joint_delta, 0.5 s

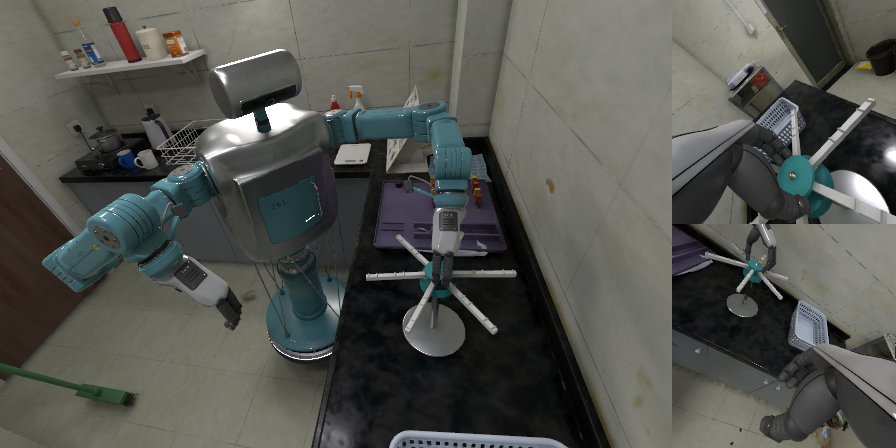R joints 101 61 -59 102 93 -98 13, 489 -309 312, -24 -9 -97, 84 47 -26, 52, tips 15 14 124, 21 80 125, 4 80 125. L joints 110 33 -92 77 97 -55 -1, 643 117 241, 1 -2 -100, -71 71 -3, 52, tips 15 -9 124, 24 -77 126, 7 -76 125. Torso joints 224. Base. Camera 939 -264 766, -69 36 -62, 55 82 -14

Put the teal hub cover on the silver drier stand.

R500500500500500500500501t500500500i500500500m500500500 L505499504497503492499509t500506500i500492500m500492500 B500500500
